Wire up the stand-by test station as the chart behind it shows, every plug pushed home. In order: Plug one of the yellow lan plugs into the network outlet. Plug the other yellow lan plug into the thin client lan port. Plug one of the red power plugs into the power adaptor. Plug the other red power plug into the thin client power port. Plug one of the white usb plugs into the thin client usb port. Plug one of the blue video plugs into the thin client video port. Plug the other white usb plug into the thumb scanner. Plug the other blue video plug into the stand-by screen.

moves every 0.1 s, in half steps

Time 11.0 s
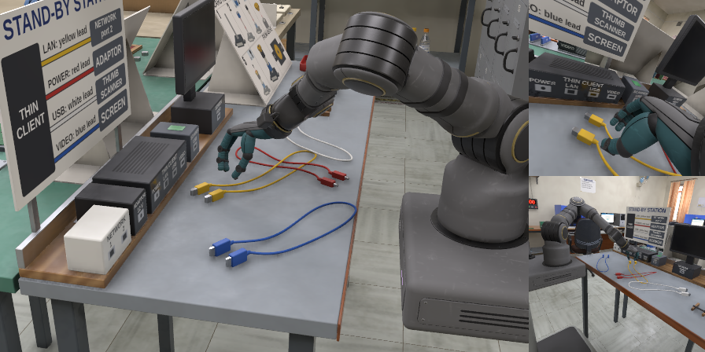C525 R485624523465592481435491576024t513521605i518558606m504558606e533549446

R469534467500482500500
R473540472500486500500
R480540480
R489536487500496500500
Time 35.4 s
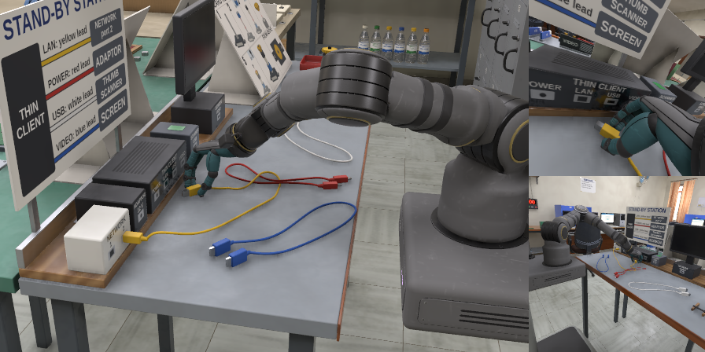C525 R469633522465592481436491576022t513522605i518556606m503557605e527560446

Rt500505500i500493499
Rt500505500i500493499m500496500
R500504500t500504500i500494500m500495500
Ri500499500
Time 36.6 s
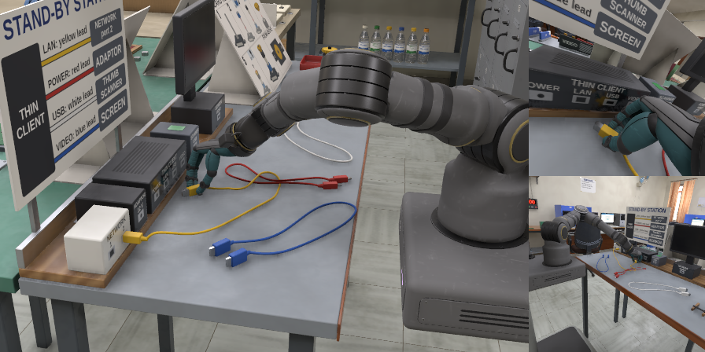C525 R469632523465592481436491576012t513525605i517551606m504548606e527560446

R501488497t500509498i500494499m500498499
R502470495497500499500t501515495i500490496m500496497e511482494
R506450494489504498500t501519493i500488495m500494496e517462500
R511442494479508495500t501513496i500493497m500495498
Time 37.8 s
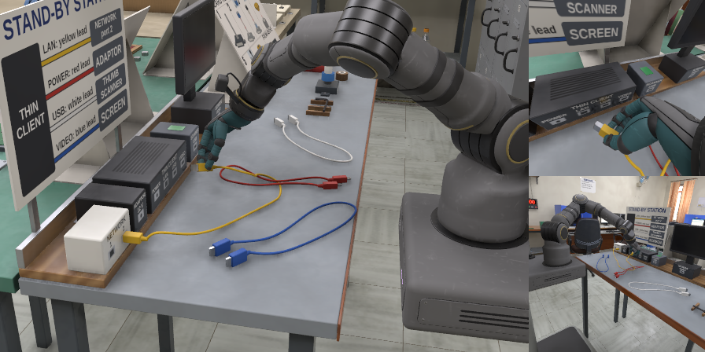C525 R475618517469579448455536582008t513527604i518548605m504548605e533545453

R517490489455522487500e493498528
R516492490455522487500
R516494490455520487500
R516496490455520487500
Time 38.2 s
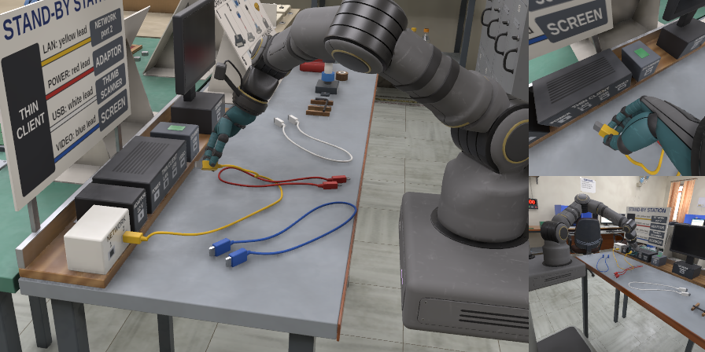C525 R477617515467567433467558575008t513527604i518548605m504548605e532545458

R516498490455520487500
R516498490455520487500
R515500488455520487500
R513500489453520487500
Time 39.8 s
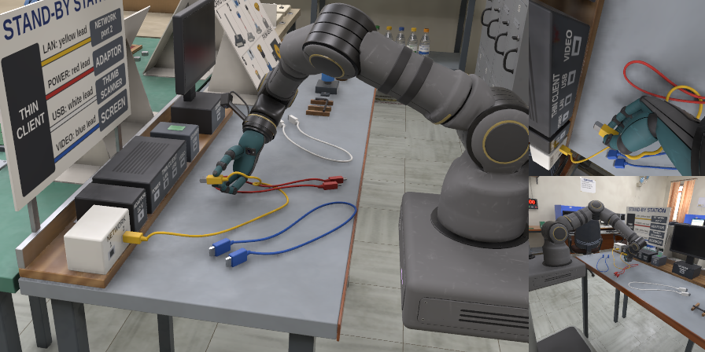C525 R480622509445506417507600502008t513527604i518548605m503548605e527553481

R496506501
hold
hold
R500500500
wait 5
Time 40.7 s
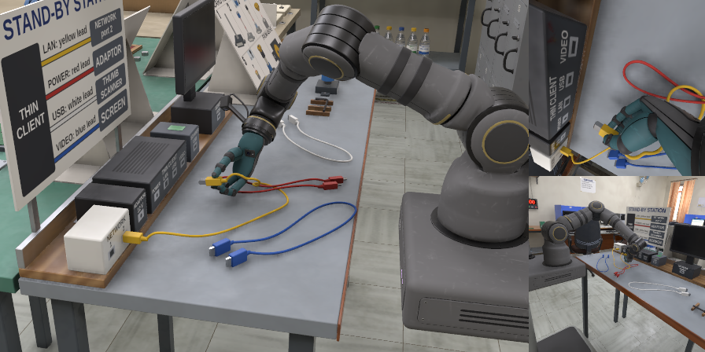C525 R480623509444505417508600501008t513527604i518548605m503548605e526554481

R482506504503500503500
R464510507504502505500e492520501
R448514510506502506500
R445514512508504505500
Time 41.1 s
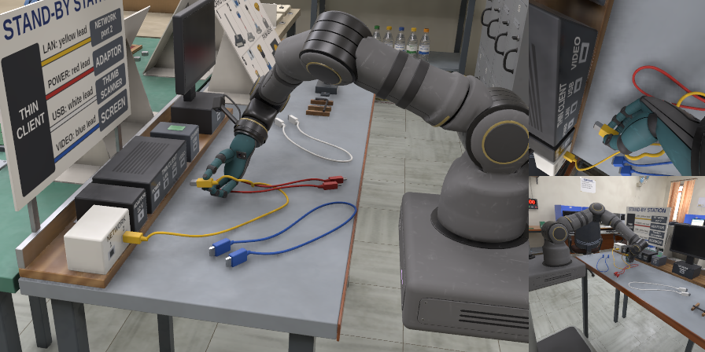C525 R475624510444506418506600503008t513527604i518548605m503548605e526556482

R448512510508504505500
R455510510506504506500t502514495i499492497
R462506507t502513496
R470504507t501512496i499493497
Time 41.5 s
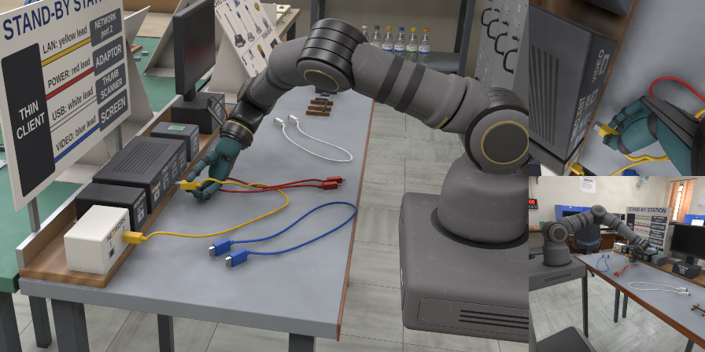C525 R468626511442507419503600507008t514527604i518548605m503548605e525559483

R481502505
hold
hold
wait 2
R496498501501496502500
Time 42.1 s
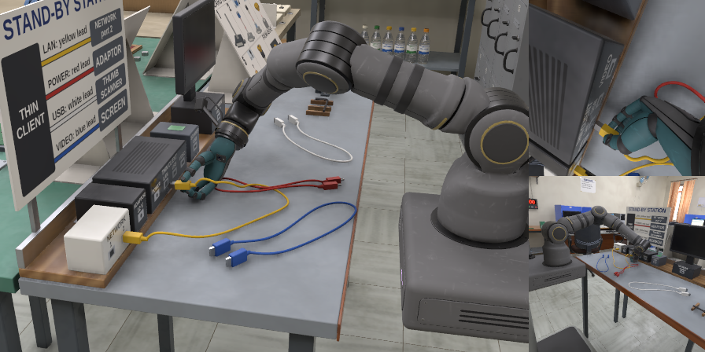C525 R466626511442507419503600507008t514527604i517549605m503548605e524560484

R492498503501494504500
R491498503
R491500503
R491498503501498502500
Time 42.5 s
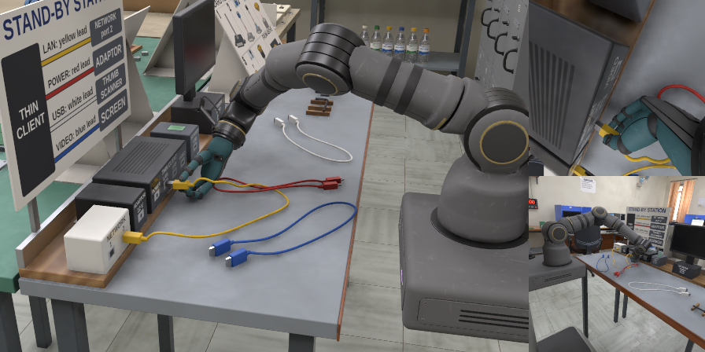C525 R465626512444507417501600507008t514527604i517549605m503548605e524561485

R491498503
R492500503
hold
hold
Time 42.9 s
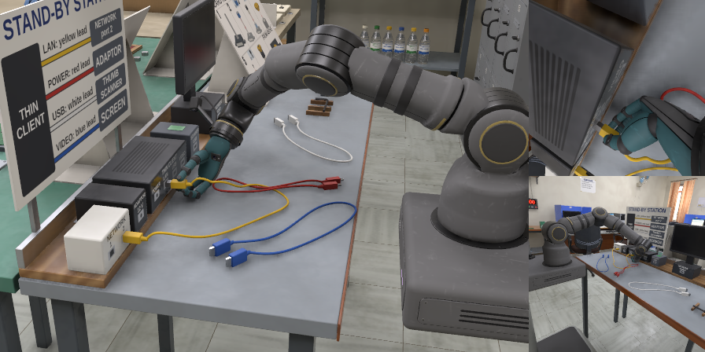C525 R464626512445507417501600508008t513527604i517548605m503548605e524562485

Rt501514495i500492497
Rt501516495i500491497m501495498
Rt502517494i499490497m501494498
Rt503520492i499487495m501493497
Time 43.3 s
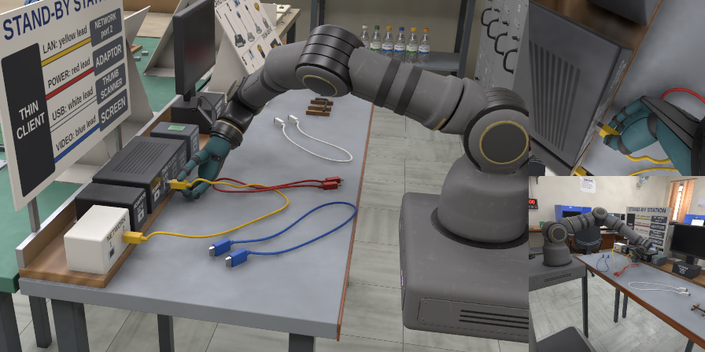C525 R464626512445507417501600508008t512528604i518549605m504548605e524562485

R496498499t503525489i499483493m500490496
Rt504526488i500483492m500490495
R491498499t504527488
R489498500
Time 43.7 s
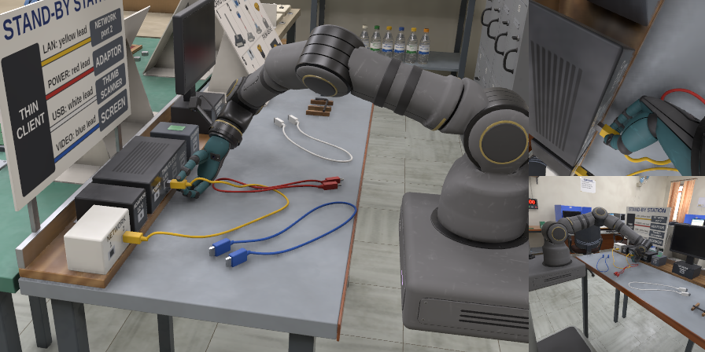C525 R463626512445507417500600508007t512528604i514548605m504547605e524562485

R485498501
R483498500i503485494
R481498501
R481498501i502484493
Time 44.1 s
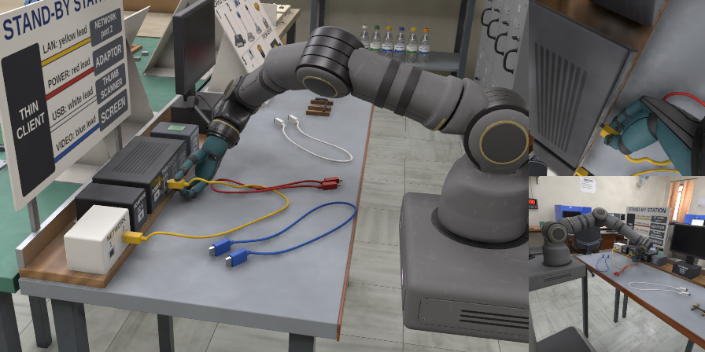C525 R462626512445507417501600508007t512528604i517548605m504548605e524563486

R477496500i499482492
R475496501
hold
hold
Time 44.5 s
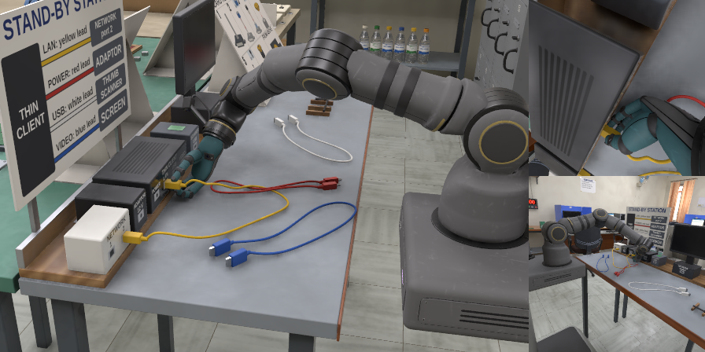C525 R461626513445507417501600507007t510529604i520548605m504548605e524564487

hold
hold
hold
hold
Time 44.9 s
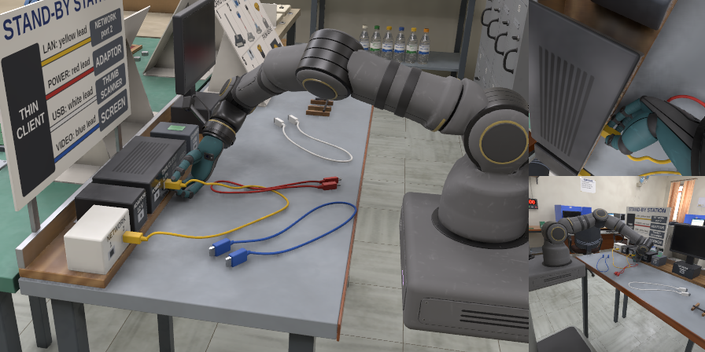C525 R461626513445507417501600507007t510529604i520548605m504548605e524564487

hold
hold
R496496499
R502498499
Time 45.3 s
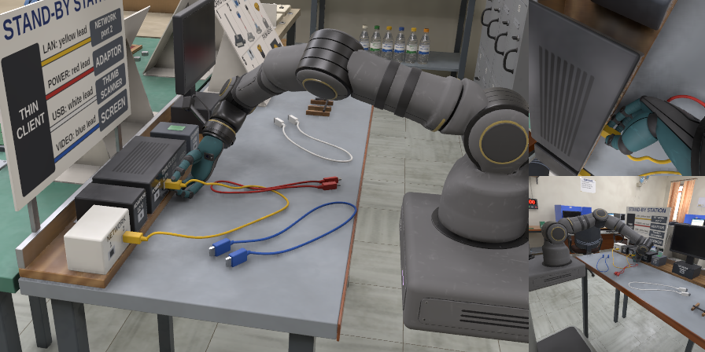C525 R461626513445507417501600507007t510529604i520548605m504548605e524564487

R506498498
R506498498e498498490
hold
Rt503526488i496483492m500490496
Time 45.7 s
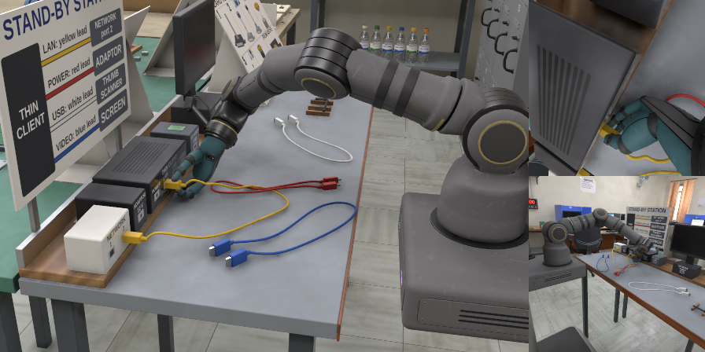C525 R461626513444507417501600508007t512529604i520548605m504548605e524563486

hold
hold
R501496502
hold
Rt501521491i492486493m500493496
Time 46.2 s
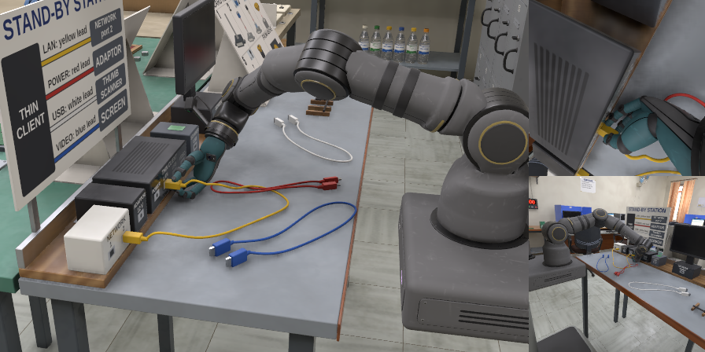C525 R462627512445507417501600507007t513528604i525547605m504548605e524563486

R499496503t500507498i497496499m500498499
R496496501t500499500i501500500m500501500
R498496501t501498500i504500500
Rt501498500i503501499m500501500
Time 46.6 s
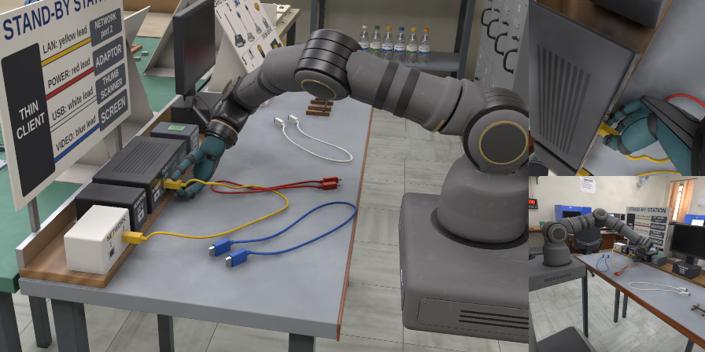C525 R461626513445507417501600508010t513526604i524550606m504550606e524563486

R496494501t500498500i502501499m500502500
R498492505t500495500i500506499m500506499
R509488518i498509500m500509499
R522484532t499496500i495509500m500509499
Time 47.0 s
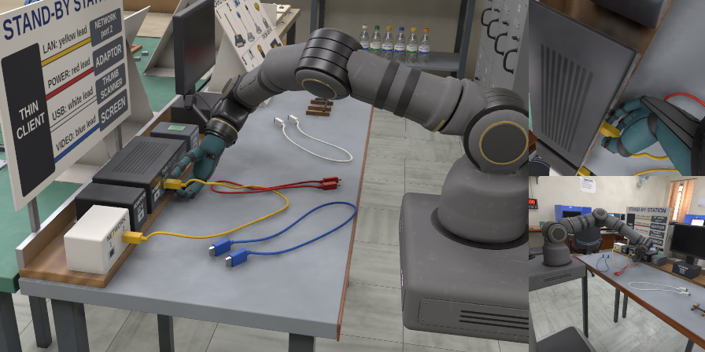C525 R461625513445507417501600508020t513523604i524555605m504555605e524563486

R544470539i493506500m500507500
R559458538501502497500i496500500
R562456529500510489500i498498500m500499500
R556464518499522479500m500497500
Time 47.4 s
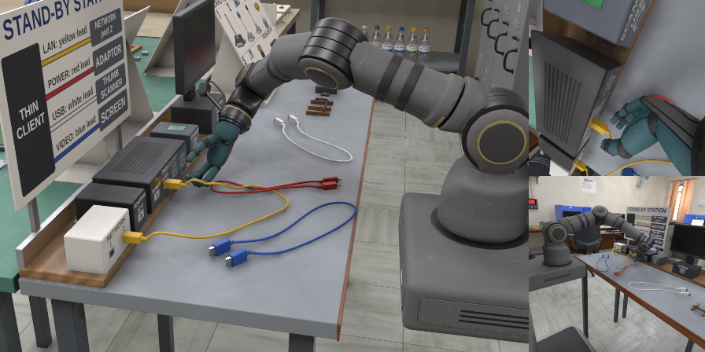C525 R469620519443508418502600508027t513521604i518559605m504561605e526559488

R548474508498530471500e508458463
R544482503498534467500i500499500e505464456
R544486503498536465500
R543486501497536463500
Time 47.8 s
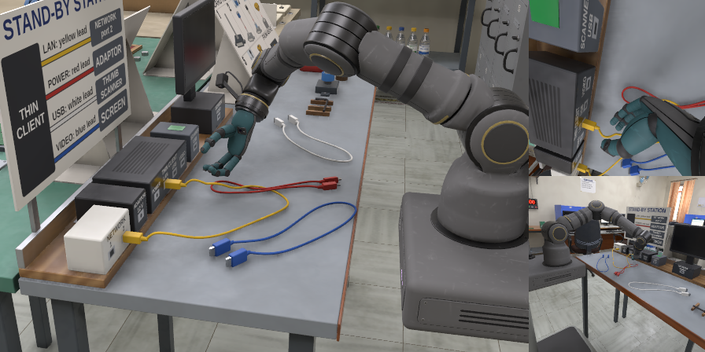C525 R476617520432517429519598505025t513520604i518558605m504558605e527553482

R543486501497536463500
R543488501499536462500
R543488501499536462500
R543490501499536462500
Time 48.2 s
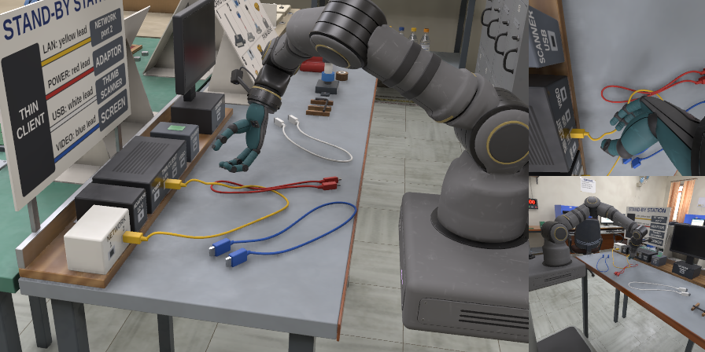C525 R482616521424531443539592499025t513520604i518558605m504558605e529548475

R542490499497536463500e505488462
R540492500497536463500
R539492501497536463500
R539492501499536462500
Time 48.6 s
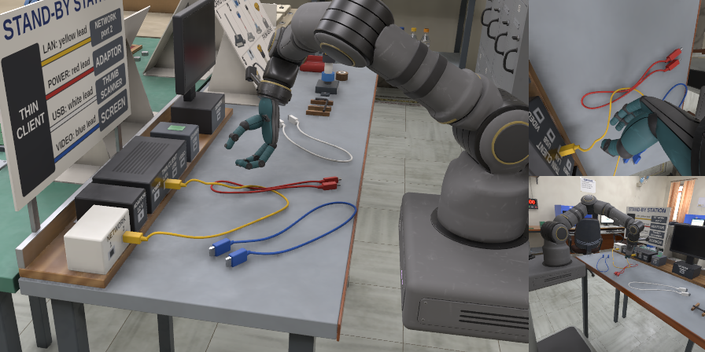C525 R489615521422546457555583488025t513520604i518558605m504558605e530546470

R537494501499536462500
R537494501499536462500
R537496501498536465500
R536496500498536465500
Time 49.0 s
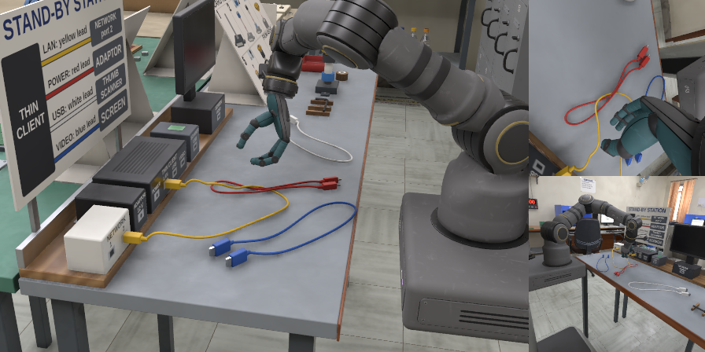C525 R495615522426561472567570475025t513520604i518558605m504558605e530546466

R536498500497536463500e492514479
R534498500499536462500e491518480
R533500503499538462500e488520485
R533498503499538462500e490520489
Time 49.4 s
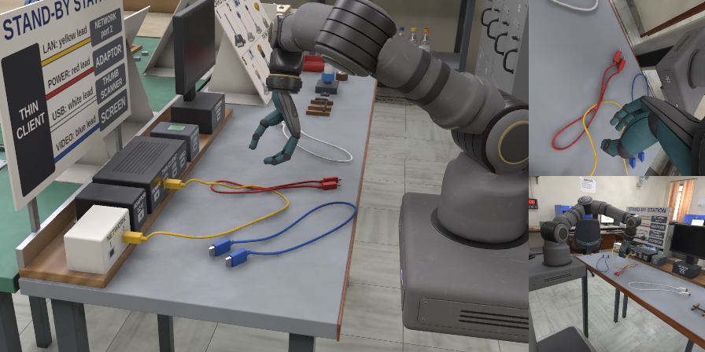C525 R500615522435575485573556461025t513520604i518558605m504558605e529548463

R535500502497538463500
R535500502497536463500
R534502500497536463500
R533504503499536462500e496504508
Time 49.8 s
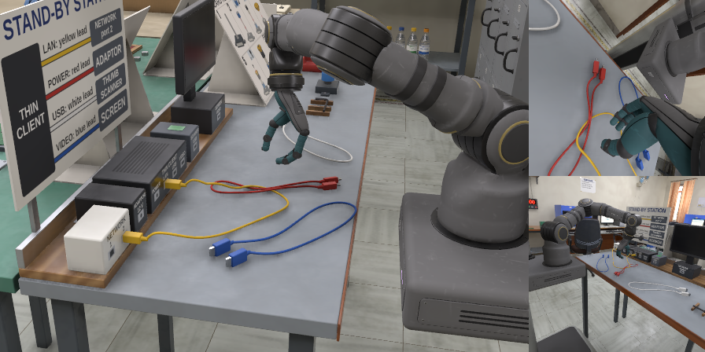C525 R506615523449586496573541446025t513520604i518558605m504558605e528551462

R533506503499536462500e497502510
R533506503500536464500e494506513
R531506504498536465500e489518510
R531508504497536463500
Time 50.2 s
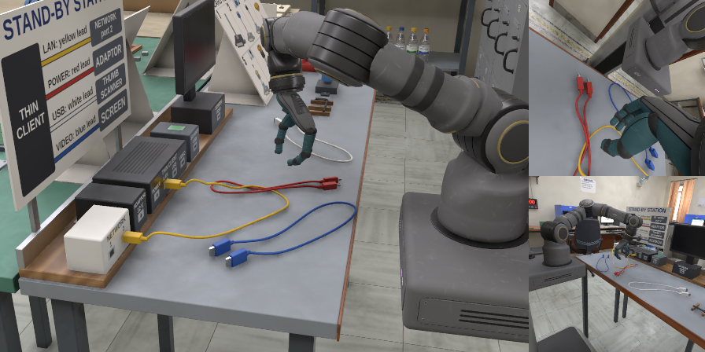C525 R512616524467594504568526431025t513520604i518558605m504558605e527552463

R529510504497538463500
R529512504499538462500
R527512505499536462500
R525514506499536462500e490522525
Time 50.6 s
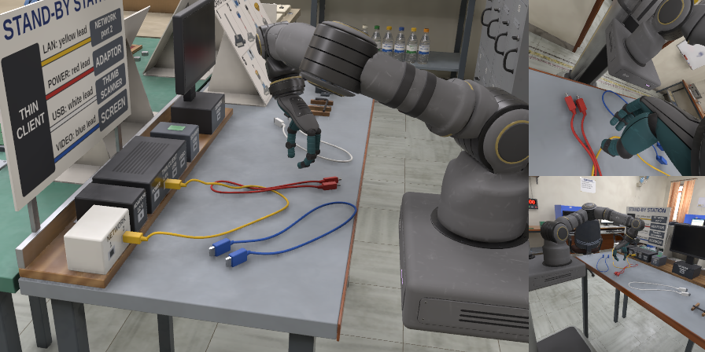C525 R517618524488599508557513419025t513520604i518558605m504558605e524556466

R523516504497536463500e494516530
R523520504498536465500e493518532
R523526504499532468500
R522530507499526475500
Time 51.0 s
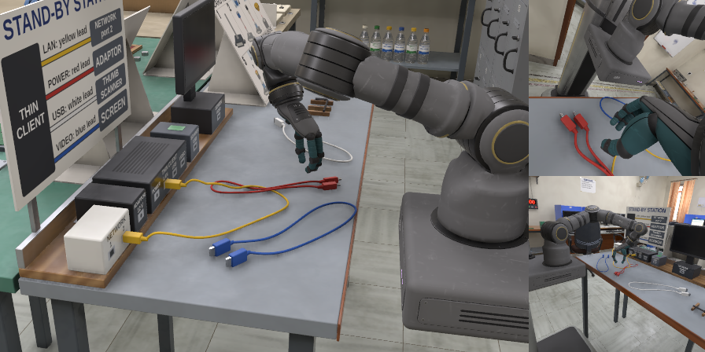C525 R521621525506600507544504410025t513520604i518558605m504558605e523559470

R515524505498518484500
hold
hold
hold
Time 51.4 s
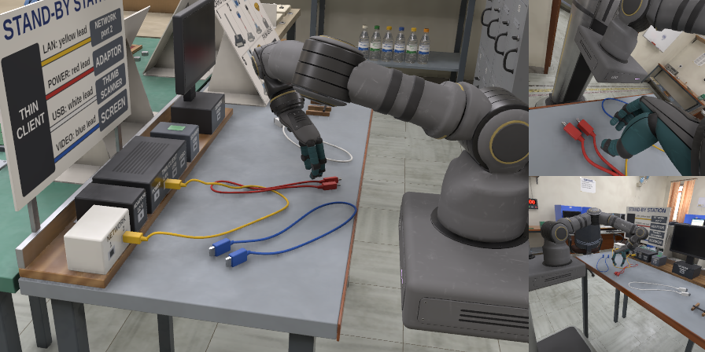C525 R524624526516599505535499406025t513520604i518558605m504558605e522562473

hold
R511516502502500499500t500501500i500499500m500498500
R522530503502498499500t501506499i500498500m500499500
R525546504t500501500i500499500
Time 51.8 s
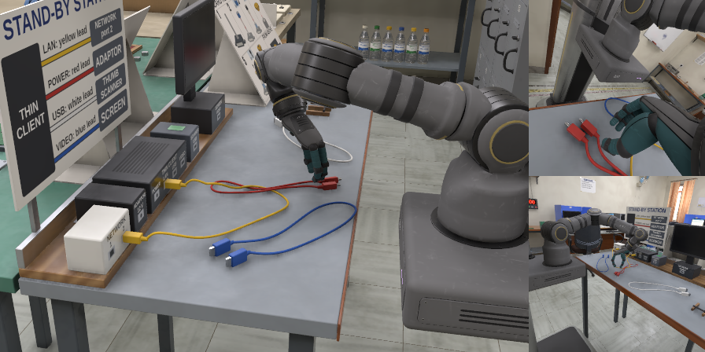C525 R526627526516598506535500406021t513523604i518556605m504557605e522563473

R520550503t500507499i500496500m500498500
R522540507t500498500i500501500m500500501
R525526510
R528512513
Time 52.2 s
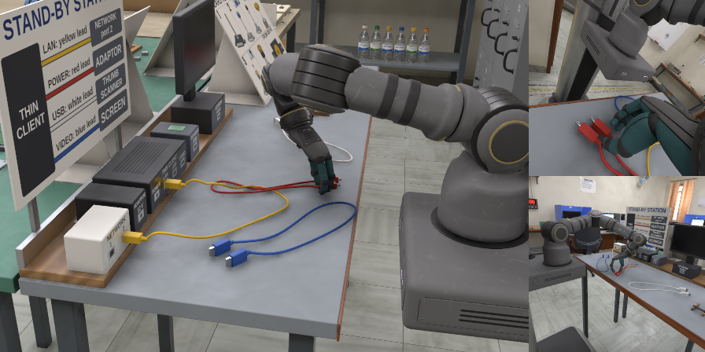C525 R529633527516598506535500406021t513523604i518557605m504557605e521565473

R524506514
hold
Rm500501500
R506502504
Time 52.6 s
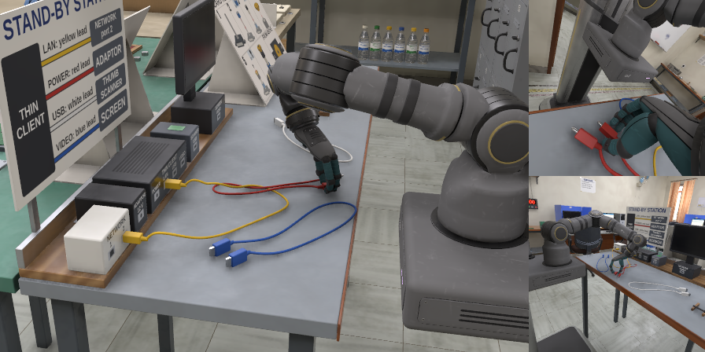C525 R531633528516599506535500406022t513522604i518557605m504556604e521565475

R503502503
Rm500502501
hold
Rm500502502
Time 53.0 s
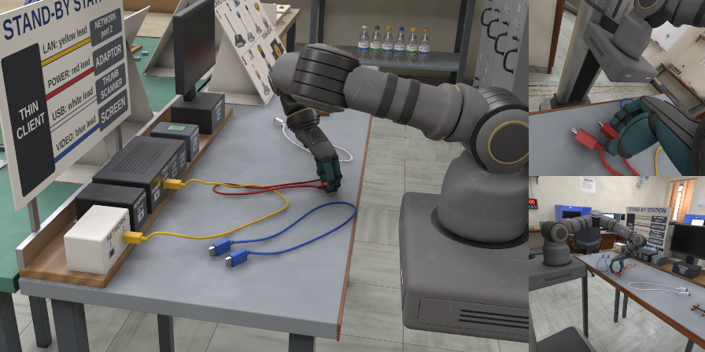C525 R532633528516598506535500406022t513522604i518557605m503556604e521565475

Rt500501500i500498500m500500501
Rt500504500i500496500m500497501
Rm500496501
Ri500496500
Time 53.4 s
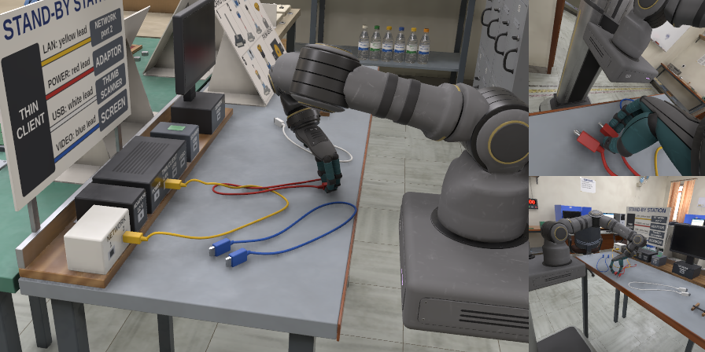C525 R532633528516598506535500406016t513525604i518554605m503554605e521565475

Rt500503500i500496500m500496500
Ri500496500m500495500
Rt500503500i500496500
Rt500503500i500496500m500496500
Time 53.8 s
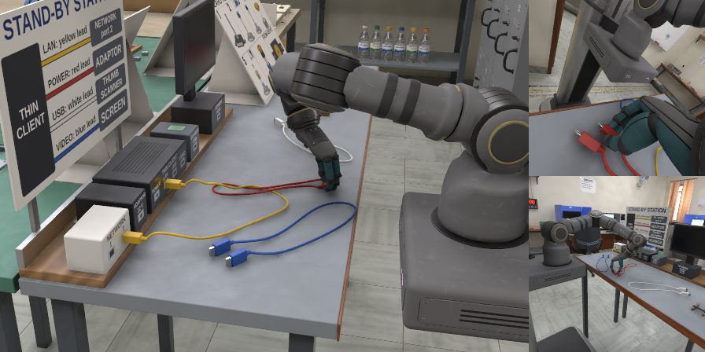C525 R532633528516598506535500406010t513527604i518550605m504549605e521565475

Rt500498500i500501500m500496500
Rt500502499i499498499m500499500
Rt501510497i499494498m500499499
Rt501517494i499490496m500497498
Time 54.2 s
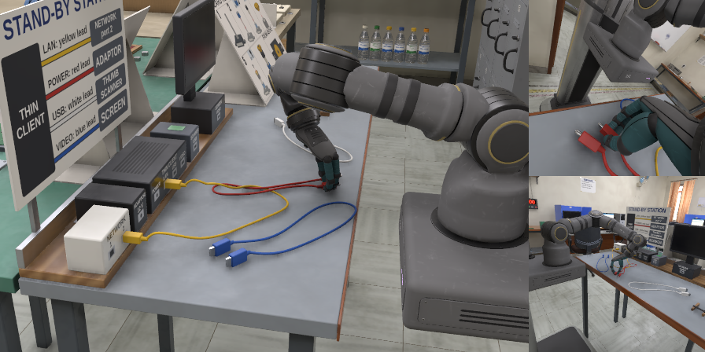C525 R532633528516598506535500406008t513528604i517549605m504548604e521565475

R498498501t501517494i500490496
R497482499i500490496
R494462496500498500500t502515495m500496498
R490444489500490500500m500495498
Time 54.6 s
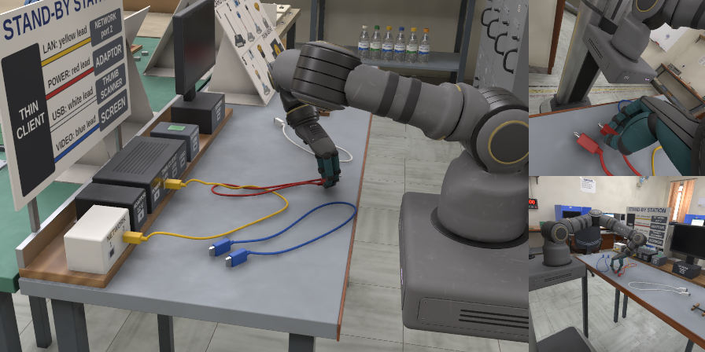C525 R531630528516598506536500407007t513529604i518548605m503549604e522564474

R484436485500478500500t501510497i499493498m500497499e507474466
R479438478500466500500
R475446473500456500500
R474454469499452498500
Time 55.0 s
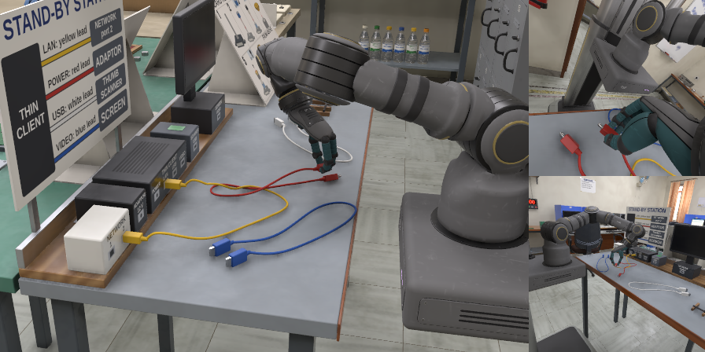C525 R528621525515598509552500414008t513528604i518548605m503549605e523560468

R471460468499450498500
R471464466499448498500
R468470465499448498500
R467474463500448500500
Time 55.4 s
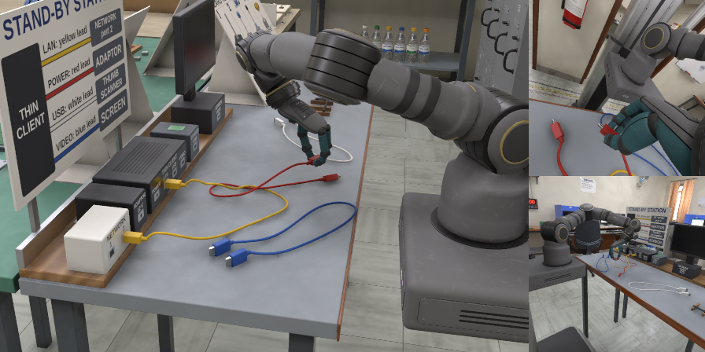C525 R523615519512598513573500432008t513528604i518548605m503549605e525557459

R465476462500448500500
R464480460498448501500
R462482459497446499500
R461486457499446498500e522496445
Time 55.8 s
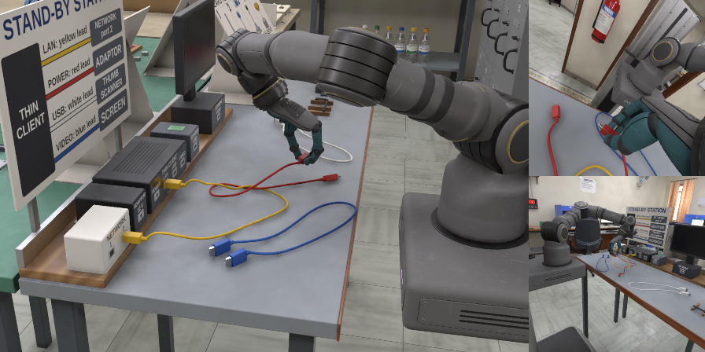C525 R518612513508598515589500455007t513528604i518548605m503549605e528554450

R458488456499448498500e522498445
R457492452499448498500
R455494453500448500500
R454496451498448501500
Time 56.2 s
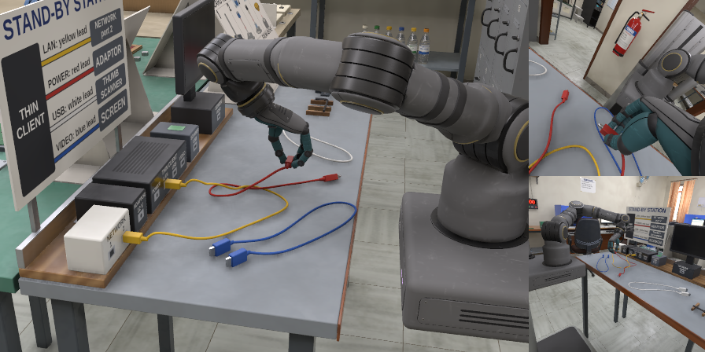C525 R511611506504598517598499482007t513528604i518548605m503549605e532554442

R454496449498448501500
R454498449498448501500
R454500449500448500500
R454502451500448500500
